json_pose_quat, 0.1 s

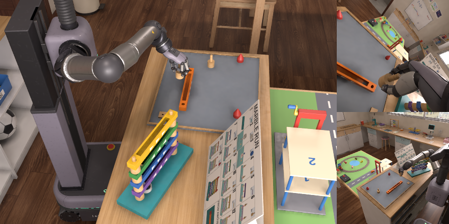R 465 -108 999, 1 0 -100, 91 -41 1, 25, tips 14 20 105, 18 59 106, 4 56 105, -9 34 56. Base. Camera 447 -1278 1961, -2 70 -71, 100 -1 -3
{"arm": {"position": [0.465, -0.108, 0.999], "rotation": [0.002, 0.839, 0.545, 0.002], "gripper": 0.025, "thumb": [0.014, 0.020, 0.105], "index": [0.018, 0.059, 0.106], "middle": [0.004, 0.056, 0.105], "ring": [-0.009, 0.034, 0.056]}, "base": [0.000, 0.000, 0.000]}

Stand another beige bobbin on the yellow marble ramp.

{"arm": {"position": [0.427, -0.176, 1.019], "rotation": [0.000, 0.837, 0.547, -0.002], "gripper": 0.010, "thumb": [0.015, 0.034, 0.101], "index": [0.017, 0.052, 0.105], "middle": [0.004, 0.050, 0.103]}}
